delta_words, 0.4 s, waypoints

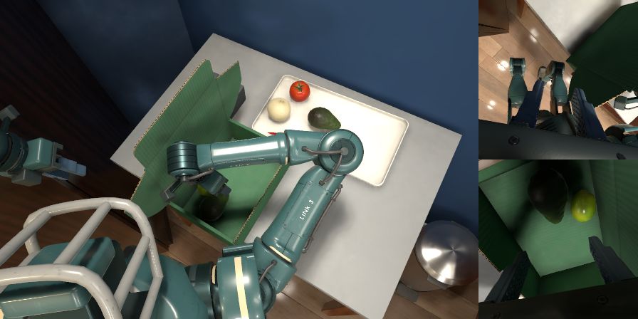R -148 798 315, 12 98 16, -78 -1 62, 75. L -413 612 275, 27 95 13, 96 -28 4, 36. Base. Camera 946, -9 90 42, 99 10 0

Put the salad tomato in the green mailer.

R right 98 up 3 away 127 cw 9 L right 0 B500500500
